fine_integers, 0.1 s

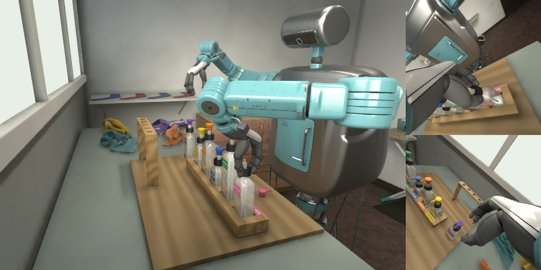R 391 -342 312, -6 19 -98, 95 32 0, 44, tips 15 17 124, 24 77 125, 6 76 126. L 437 205 175, 0 0 -100, 93 36 0, 26, tips 16 -26 124, 24 -65 125, 6 -69 126. Base. Camera 749 745 447, -32 -90 -28, -94 33 2
39093,-34186,31231,-17362,-24105,-1777,4412,1501,1729,12447,2360,7675,12550,592,7606,12569,43716,20459,17545,17702,25933,-27,2629,1566,-2573,12440,2384,-6486,12487,620,-6918,12595,0,0,0

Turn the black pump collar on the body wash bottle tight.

39102,-34193,31225,-17394,-24092,-1788,4401,1463,1756,12422,2356,7675,12547,589,7574,12570,43776,20443,17448,16239,26871,-29,2852,1614,-2474,12438,2382,-6682,12485,620,-7114,12532,2,6,2
